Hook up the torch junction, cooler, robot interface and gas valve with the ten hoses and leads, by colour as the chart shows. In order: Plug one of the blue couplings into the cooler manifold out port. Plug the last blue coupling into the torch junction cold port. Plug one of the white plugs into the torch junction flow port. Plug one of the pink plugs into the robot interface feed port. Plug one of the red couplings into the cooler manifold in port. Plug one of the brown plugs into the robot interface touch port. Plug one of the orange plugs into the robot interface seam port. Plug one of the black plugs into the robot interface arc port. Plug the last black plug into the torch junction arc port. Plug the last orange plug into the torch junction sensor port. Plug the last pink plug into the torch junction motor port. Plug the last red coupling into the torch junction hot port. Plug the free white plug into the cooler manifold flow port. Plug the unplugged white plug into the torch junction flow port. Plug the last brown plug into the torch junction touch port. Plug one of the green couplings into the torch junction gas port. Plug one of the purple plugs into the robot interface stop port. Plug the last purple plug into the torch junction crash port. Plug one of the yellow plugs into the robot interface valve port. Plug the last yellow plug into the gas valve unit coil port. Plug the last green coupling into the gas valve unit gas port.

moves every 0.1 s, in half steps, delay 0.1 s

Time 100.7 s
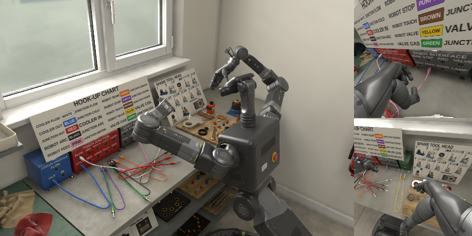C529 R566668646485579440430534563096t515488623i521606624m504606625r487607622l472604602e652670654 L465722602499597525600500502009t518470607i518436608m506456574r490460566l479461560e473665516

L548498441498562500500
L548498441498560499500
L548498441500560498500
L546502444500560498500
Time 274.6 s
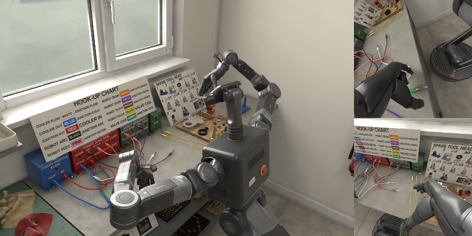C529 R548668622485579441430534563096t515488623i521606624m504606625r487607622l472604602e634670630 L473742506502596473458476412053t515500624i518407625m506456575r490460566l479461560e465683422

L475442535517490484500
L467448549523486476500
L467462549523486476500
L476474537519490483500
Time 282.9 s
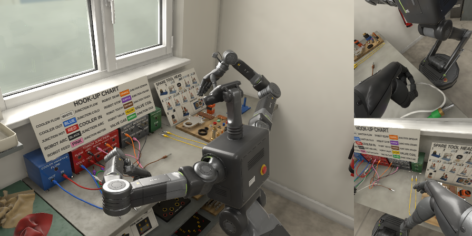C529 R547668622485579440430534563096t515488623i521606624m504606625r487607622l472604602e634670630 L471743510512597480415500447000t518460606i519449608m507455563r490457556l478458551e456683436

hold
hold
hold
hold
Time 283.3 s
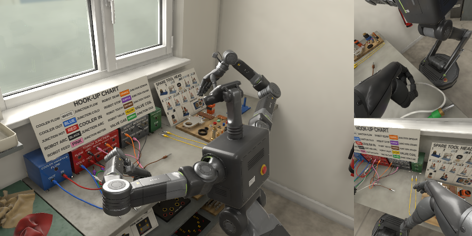C529 R547668622485579440430534563096t515488623i521606624m504606625r487607622l472604602e634670630 L471743510512597480415500447000t518460606i519449608m507455563r490457556l478458551e456683436

hold
hold
hold
hold
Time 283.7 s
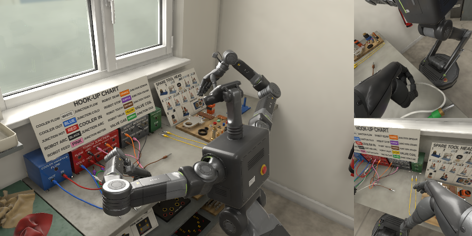C529 R547668622485579440430534563096t515488623i521606624m504606625r487607622l472604602e634670630 L471743510512597480415500447000t518460606i519449608m507455563r490457556l478458551e456683436

hold
hold
hold
hold
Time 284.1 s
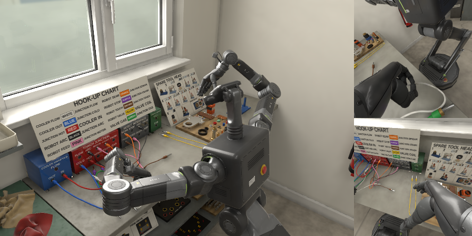C529 R547668622485579440430534563096t515488623i521606624m504606625r487607622l472604602e634670630 L471743510512597480415500447000t518460606i519449608m507455563r490457556l478458551e456683436

hold
hold
hold
hold
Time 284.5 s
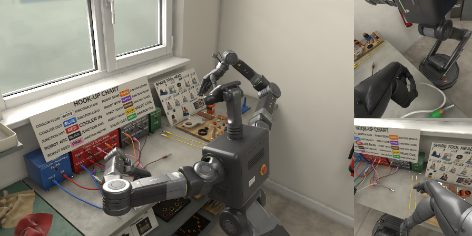C529 R547668622485579440430534563096t515488623i521606624m504606625r487607622l472604602e634670630 L471743510512597480415500447000t518460606i519449608m507455563r490457556l478458551e456683436

hold
L499500494
L494500491
L488500486
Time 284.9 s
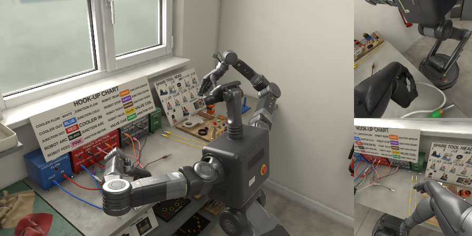C529 R547668622485579440430534563096t515488623i521606624m504606625r487607622l472604602e634670630 L471743510512597480415500447000t518460606i519449608m507455563r490457556l478458551e456683436

L483502481
L480502478
L478502477
L478502477
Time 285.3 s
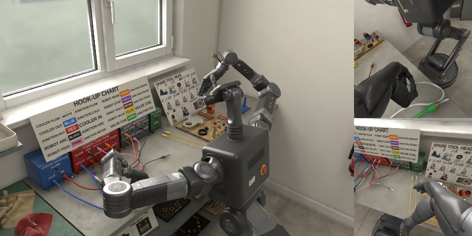C529 R547668622485579440430534563096t515488623i521606624m504606625r487607622l472604602e634670630 L467743507512597480415500447000t518460606i519449608m507455563r490457556l478458551e457684434

L479504474
L480504476
L480502478
L486500483
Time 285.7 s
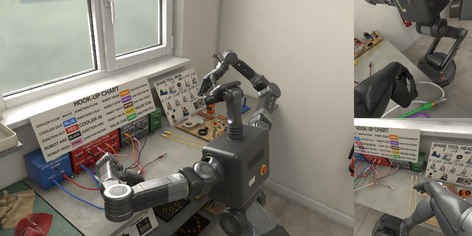C529 R547668622485579440430534563096t515488623i521606624m504606625r487607622l472604602e634670630 L463744503512597480415500447000t518460606i519449608m507455563r490457556l478458551e458685432

L491500490
L497500495
hold
hold
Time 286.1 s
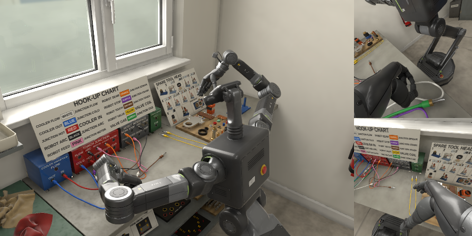C529 R547668622485579440430534563096t515488623i521606624m504606625r487607622l472604602e634670630 L461745501512597480415500447000t518460606i519449608m507455563r490457556l478458551e459685430

L500498500502500501500
hold
hold
L501498498500500500500
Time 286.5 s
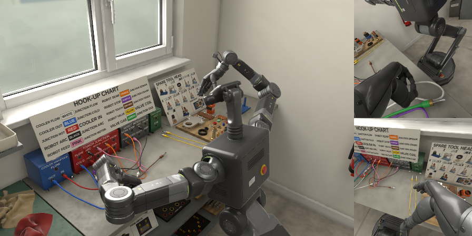C529 R547668622485579440430534563096t515488623i521606624m504606625r487607622l472604602e634670630 L460745501512597481415500447000t518460606i519449608m507455563r490457556l478458551e459685430

hold
hold
hold
hold
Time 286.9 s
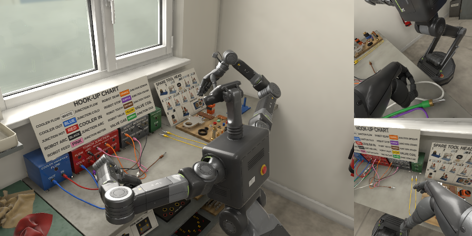C529 R547668622485579440430534563096t515488623i521606624m504606625r487607622l472604602e634670630 L460745501512597481415500447000t518460606i519449608m507455563r490457556l478458551e459685430

hold
hold
hold
hold
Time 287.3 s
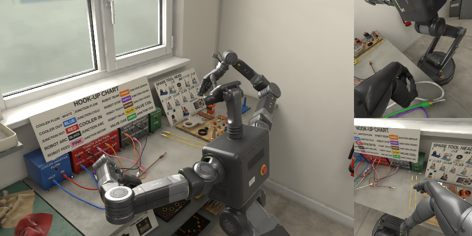C529 R547668622485579440430534563096t515488623i521606624m504606625r487607622l472604602e634670630 L460745501512597481415500447000t518460606i519449608m507455563r490457556l478458551e459685430

hold
hold
hold
hold
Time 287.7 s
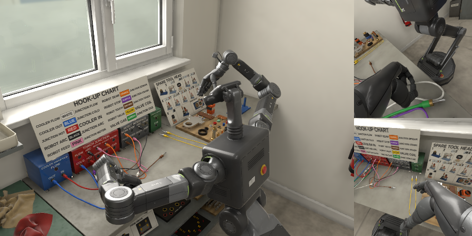C529 R547668622485579440430534563096t515488623i521606624m504606625r487607622l472604602e634670630 L460745501512597481415500447000t518460606i519449608m507455563r490457556l478458551e459685430

L503488497
L505474495500502500500
L510454489500504500500e506486490
L513442487500504500500
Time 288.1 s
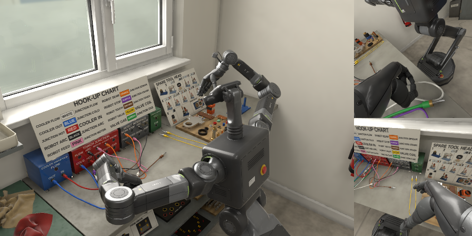C529 R547668622485579440430534563096t515488623i521606624m504606625r487607622l472604602e634670630 L461743500512597481415500448000t518460606i519449608m507455563r490457556l478458551e460685430

L524440482500506500500
L534450479500506500500
L544464479500506500500
L549476480500504500500
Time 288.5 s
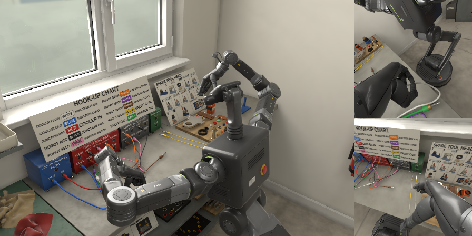C529 R547668622485579440430534563096t515488623i521606624m504606625r487607622l472604602e634670630 L465732497511597480413500451000t518460606i519449608m507455563r490457556l478458551e462683426

L533494482
L508510484500502498500
L478528487500502498500
L461542491
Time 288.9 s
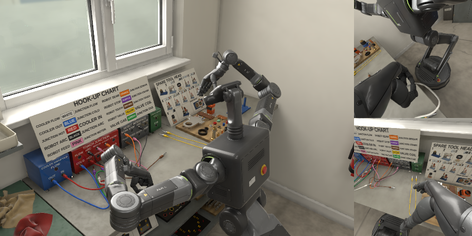C529 R547668622485579440430534563096t515488623i521606624m504606625r487607622l472604602e634670630 L471731494510598480412500453000t518460606i519449608m507455563r490457556l478458551e465685422

L452548495
L454550499
L459546502
L466542502
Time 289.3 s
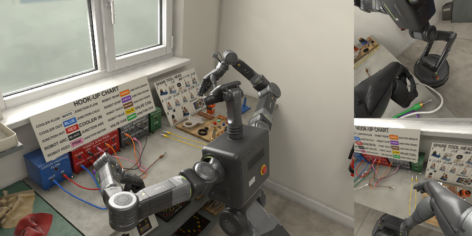C529 R547668622485579441430534563096t515488623i521606624m504606625r487607622l472604602e634670630 L463740493511597480412501453000t518460606i519449608m507455563r490457556l478458551e463686424

L474532502
L482522502
L492510500
L498502500500500502500
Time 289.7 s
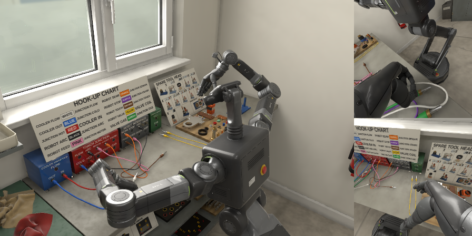C529 R547668622485579441430534563096t515488623i521606624m504606625r487607622l472604602e634670630 L457747493511597480412500453000t518460606i519449608m507455563r490457556l478458551e461686428

hold
hold
hold
hold
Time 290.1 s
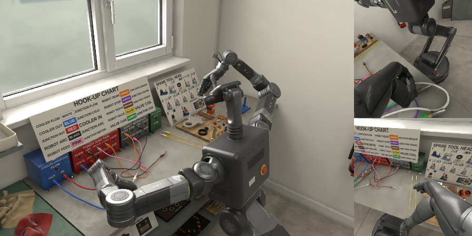C529 R547668622485579441430534563096t515488623i521606624m504606625r487607622l472604602e634670630 L456747494510597480411500453000t518460606i519449608m507455563r490457556l478458551e461686428

Lt503480485i505519484m500500501r500500501l500500501
Lt501494494i501504494m500500502r500501504l501502503
Lt500507499i499489499m500501506r500502508l501503505
Lt499510501i498486500m499501510r500502505l501502506
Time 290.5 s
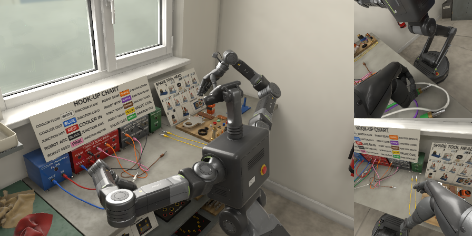C529 R547668622485579440430534563096t515488623i521606624m504606625r487607622l472604602e634670630 L456747494510597480412500453000t518461606i519449608m507455563r490457556l478458552e461686428

Lt499512503i498485502
Lt500507502i499493501r500500502l500500503
Lt500502500i500499500m500500502
Li500502500r500500502
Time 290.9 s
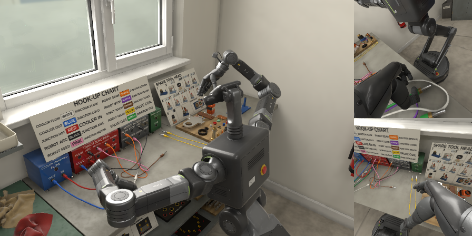C529 R547668622485579440430534563096t515488623i521606624m504606625r487607622l472604602e634670630 L456747494510597480412500453012t517472607i517433608m506456573r490460563l479461558e461686428

Lr500500502l500500501
Lt500499500
hold
hold
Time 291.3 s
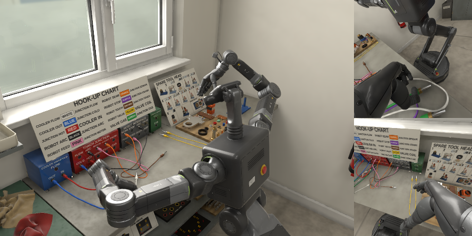C529 R547668622485579440430534563096t515488623i521606624m504606625r487607622l472604602e634670630 L456747494510597480412500453010t518471606i517435608m506457574r490460565l479461560e461686428

L500488498
L500476500
L502456508500494500500
L505440519500486500500e500484500
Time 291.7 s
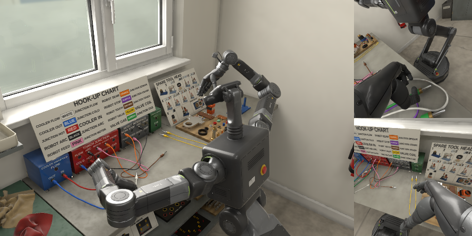C529 R547668622485579440430534563096t515488623i521606624m504606625r487607622l472604602e634670630 L456745494510597480412500453010t518471607i517435608m506457574r490460566l479461560e461686428

L505428538500472500500e500478500
L504426552500462500500
L506440550500464500500
L505456538500474500500
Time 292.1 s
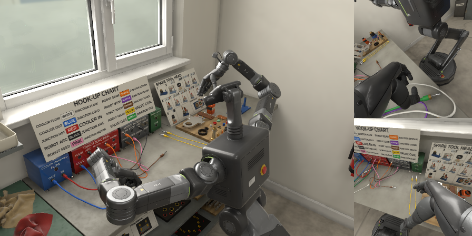C529 R547668622485579440430534563096t515488623i521606624m504606625r487607622l472604602e634670630 L457733500513597482420500440010t518471607i517435608m506457574r490460566l479461560e461683428

L503476520500484500500
L502488508
L502496501
hold
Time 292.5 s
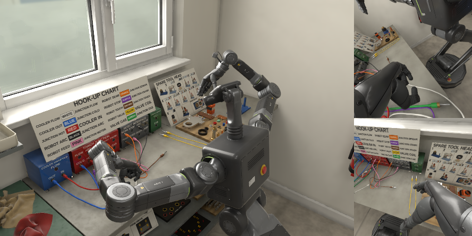C529 R547668622485579440430534563096t515488623i521606624m504606625r487607622l472604602e634670630 L457727506515597484429499430010t518471607i517435608m506457574r490460566l479461560e460681429

hold
L500498500500506500500t500499500i500501500
L499498504500514500500t500498499i501503499
L498496509500526500500t500499500i500501500
L498496511500536500500t500497498i501504498m500500499r500500499l500500499
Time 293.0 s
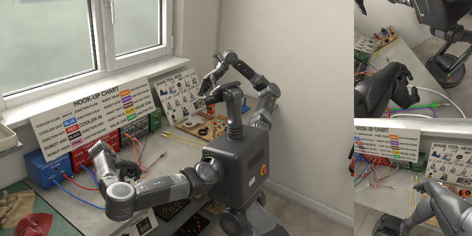C529 R547668622485579441430534563096t515488623i521606624m504606625r487607622l472604602e634670630 L457727506515597483426500433009t518470606i518436608m506457574r490460566l479461560e460681430

L499496515500546500500t500500501i499500500m500500501r500500501l501500500
L498496517500554500500t500501500m500500501
L498496517500558500500i500499501m500500501r500500501e474476570
L498496517500560500500t500501500
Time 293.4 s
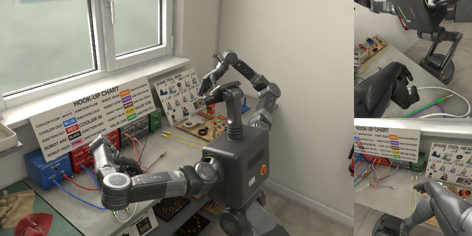C529 R547668622485579441430534563096t515488623i521606624m504606625r487607622l472604602e634670630 L457727509510597480410500457007t518469606i518437607m506457574r490460566l479461560e455678440

L498494517500560500500
L498494517500560500500
L498496517500558500500
L498496517500558500500
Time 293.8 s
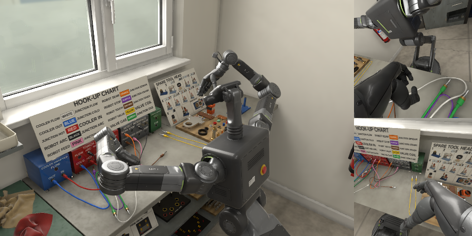C529 R547668622485579440430534563096t515488623i521606624m504606625r487607622l472604602e634670630 L456726512501597478400500496008t518470606i518437608m506457575r490460566l479461560e451674453

L498496517500560500500e494482561
L495496515500560500500e499466558
L495494515500560500500e507456556
L495494515500558502500e508460551
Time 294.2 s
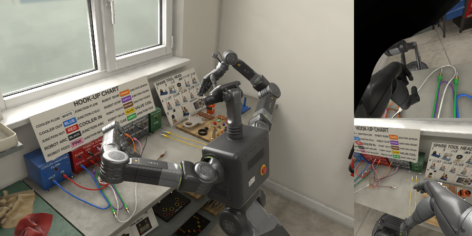C529 R547668622485579440430534563096t515488623i521606624m504606625r487607622l472604602e634670630 L454726516492597479407500536008t518470606i518437608m506457575r490460566l479461560e450671464

L497496515500560502500e512458551
L497496515500560500500e511468545
L497496515500560500500e511472538
L495494515500560500500e512472534
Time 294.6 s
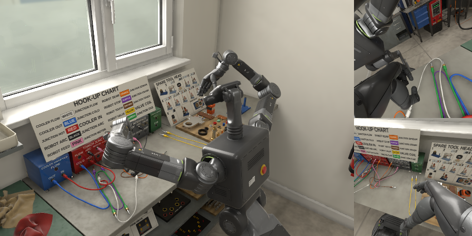C529 R547668622485579440430534563096t515488623i521606624m504606625r487607622l472604602e634671630 L453725519484597484428500569008t518470606i518437608m506457575r490460566l479461560e452663474

L495496514500558500500e513472528
L495494514500558500500e517466527
L497496515500558500500e517466521
L495494515500560500500e513474513
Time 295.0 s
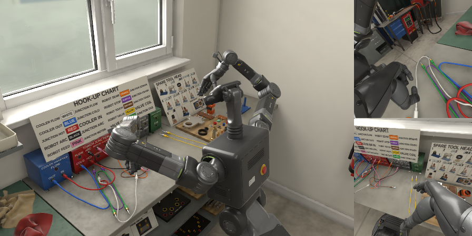C529 R547668622485579440430534563096t515488623i521606624m504606625r487607622l472604602e634670630 L452724523480597491461500592008t518470606i518437608m506457575r490460566l479461560e455658479

L495496514500560500500e507486504
L493496514500560500500
L493496514500558500500
L495496515502558500500
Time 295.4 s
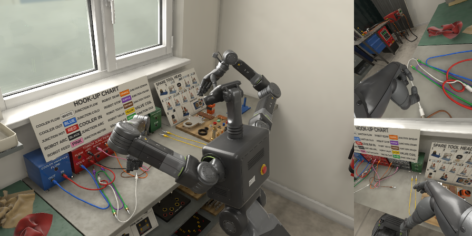C529 R547668623485579440430534563096t515488623i521606624m504606625r487607622l472604602e634670630 L451724527478597500501501600008t518470606i518437608m506457575r490460566l479461560e457654481

L495496515502560500500
L493496514500560502500
L493494514500558502500
L493494514500560500500e502494473
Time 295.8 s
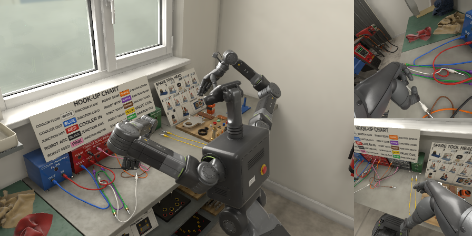C529 R547668622485579440430534563096t515488623i521606624m504606625r487607622l472604602e634670630 L450723530479598508540500592008t518470606i518437608m506457575r490460566l479461560e457653478

L493496514500560500500e502494467
L493496514500560500500
L494496516502558500500
L494494516502558500500
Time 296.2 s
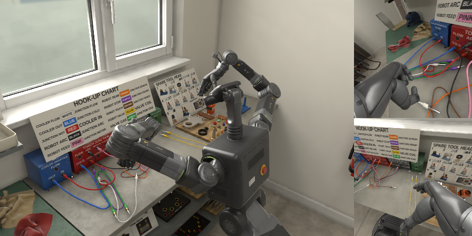C529 R547668623485579440430534563096t515488623i521606624m504606625r487607622l472604602e633671630 L449723534485598516573501568008t518470606i518437608m506457575r490460566l479461560e457653472

L493496514502560500500
L495496514500558500500
L495496514500552500500
L495496512500544502500
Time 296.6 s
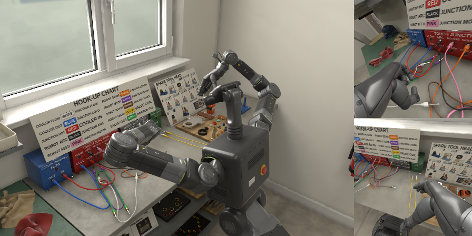C529 R547668622485579440430534563096t515488623i521606624m504606625r487607622l472604602e633671630 L447722538493598521594500535008t518470606i518437608m506457575r490460566l479461560e456656463

L496496507502532501500
L499498504502522500500
L500498502
L500498500500504500500
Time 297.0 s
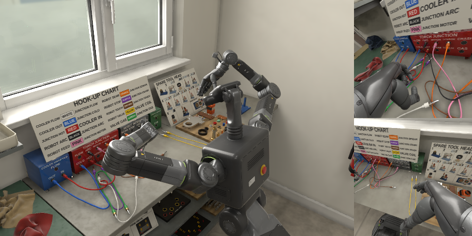C529 R547668622485579440430534563096t515488623i521606624m504606625r487607622l472604602e633671630 L447722540497597522599500511008t518470606i518437608m506457575r490460566l479461560e456658457

L500498498
hold
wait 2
B499500500
B490500500
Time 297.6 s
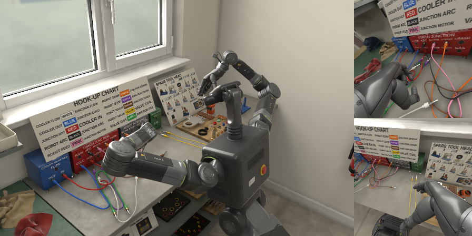C529 R547668622485579440430534563096t515488623i521606624m504606625r487607622l472604602e633671630 L447722540498597522600500509008t518470606i518437608m506457575r490460566l479461560e456659456

B476500500
B465499500
B464499500
B474499500
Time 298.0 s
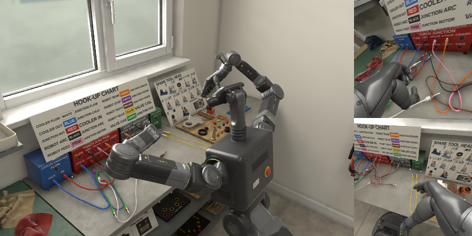C529 R551668619486579440430535563096t515488623i521606624m504606625r487607622l472604602e641671624 L451723537498598522600500510008t518470606i518437608m506457575r490460566l479461560e462659450

hold
hold
hold
hold
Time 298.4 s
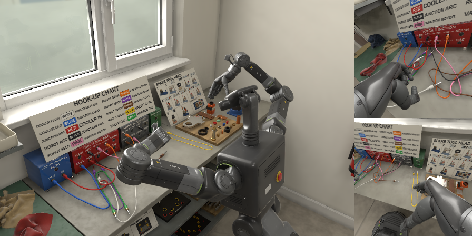C529 R560668612485579441430534563096t515488623i521606624m504606625r487607622l472604602e645670620 L459722530497597522600500510008t518470606i518437608m506457575r490460566l479461560e468659447

hold
hold
hold
hold
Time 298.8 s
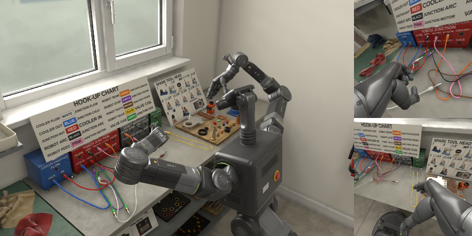C529 R559668613485579441430534563096t515488623i521606624m504606625r487607622l472604602e645671621 L459722530497597522600500510008t518470606i518437608m506457575r490460566l479461560e467659447

hold
hold
hold
L502510500
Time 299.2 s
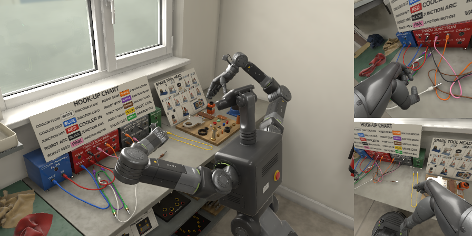C529 R559668613485579440430534563096t515488623i521606624m504606625r487607622l472604602e645671621 L458722531498597522600500510008t518470606i518437608m506457575r490460566l479461560e467659447

L499526504500502500500
L497550511500504500500
L495564515502504500500
L498576517502506500500
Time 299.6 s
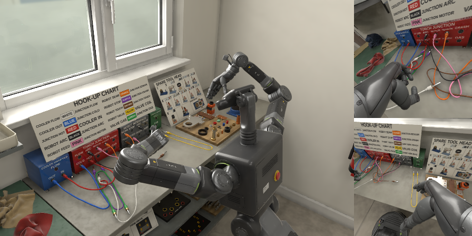C529 R559668613485579440430534563096t515488623i521606624m504606625r487607622l472604602e645671621 L458727532498597522600500508008t518470606i518437608m506457575r490460566l479461560e466661449

L498576517
L499572515500504502500e485528530
L498564511500504502500e488526528
L499552506e489534515
